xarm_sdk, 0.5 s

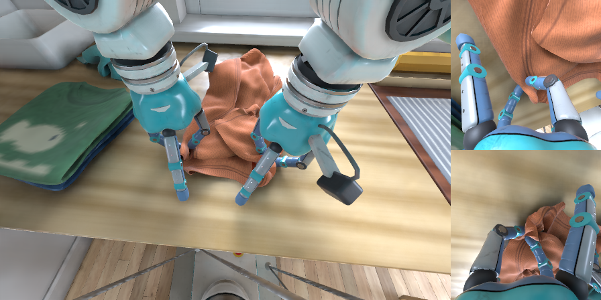R 287 -76 11, 4 7 -100, 61 79 8, 3, tips 0 -10 121, 90 0 114, 0 7 120, -90 0 113. L 313 69 12, 1 -7 -100, 12 -99 7, 7, tips 0 8 121, 91 0 113, 0 -12 122, -93 0 111. Base. Head 0 56. Camera 148 0 241, 56 0 -83, 0 -100 0
right.set_servo_cartesian([287.0, -76.2, 11.1, 175.6, -0.5, 142.2])
right.set_gripper_position(20)
right.move_thumb(0.0, -9.5, 121.2)
right.move_index(89.8, 0.0, 113.6)
right.move_middle(0.0, 6.8, 119.5)
right.move_ring(-90.5, 0.0, 112.8)
left.set_servo_cartesian([312.8, 69.3, 12.0, 176.0, 0.1, 7.0])
left.set_gripper_position(47)
left.move_thumb(0.0, 8.5, 120.6)
left.move_index(91.1, 0.0, 113.0)
left.move_middle(0.0, -12.0, 122.1)
left.move_ring(-92.6, 0.0, 111.4)
base.move(0.0, 0.0, 0.0)
head.move(0.1, 56.0)

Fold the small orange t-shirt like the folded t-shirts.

right.set_servo_cartesian([287.7, -75.8, 9.8, 175.8, -0.5, 142.1])
right.set_gripper_position(0)
right.move_thumb(0.0, 8.7, 109.8)
right.move_index(87.9, 0.0, 115.4)
right.move_middle(0.0, -15.3, 102.9)
right.move_ring(-88.1, 0.0, 115.0)
left.set_servo_cartesian([312.5, 68.0, 10.1, 176.2, 0.2, 7.0])
left.set_gripper_position(0)
left.move_thumb(0.0, -8.2, 109.7)
left.move_index(88.3, 0.0, 115.2)
left.move_middle(0.0, 17.0, 101.7)
left.move_ring(-87.9, 0.0, 115.3)
